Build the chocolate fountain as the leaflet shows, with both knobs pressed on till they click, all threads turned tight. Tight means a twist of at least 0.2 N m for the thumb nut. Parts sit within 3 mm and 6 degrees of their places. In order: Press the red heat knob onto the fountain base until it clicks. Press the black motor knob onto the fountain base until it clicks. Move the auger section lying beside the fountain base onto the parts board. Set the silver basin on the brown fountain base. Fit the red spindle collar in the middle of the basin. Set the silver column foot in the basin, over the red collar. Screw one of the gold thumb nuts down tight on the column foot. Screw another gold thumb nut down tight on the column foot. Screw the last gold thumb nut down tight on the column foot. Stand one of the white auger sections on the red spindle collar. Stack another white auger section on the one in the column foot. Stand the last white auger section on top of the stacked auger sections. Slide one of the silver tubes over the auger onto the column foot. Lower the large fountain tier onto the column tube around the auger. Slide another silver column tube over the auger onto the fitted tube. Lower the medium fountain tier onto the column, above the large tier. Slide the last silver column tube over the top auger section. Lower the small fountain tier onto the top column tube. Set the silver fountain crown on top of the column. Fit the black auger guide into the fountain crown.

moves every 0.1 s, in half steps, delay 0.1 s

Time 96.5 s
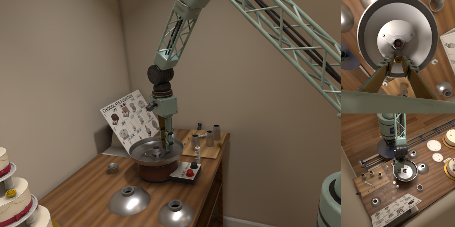C519 R484634528500600500445500584031e538459475

R500500500500418500500
R500500500500418500500
R500500500500418500500
R500500500500420500500
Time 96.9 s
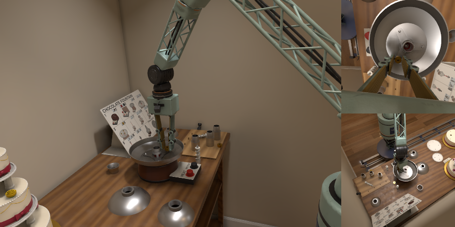C519 R484634528500600500407500538031e538459475

R500500500500440500500
R500500500500460500500
R500500500500472500500
R500500500500474500500
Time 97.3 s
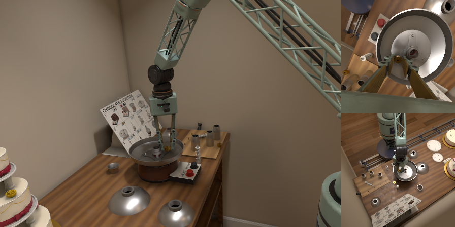C519 R484634528500600500400500490031e538459475

R500500500500474500500
R500500500500472500500
R500500500500472500500
R500500500500474500500
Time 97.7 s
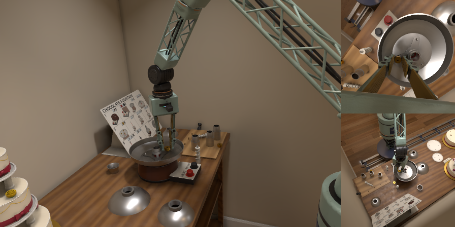C519 R484634528500600500404500471031e539459475

R500500500500474500500
R500500500500472500500
R500500500500472500500
R500500500500474500500
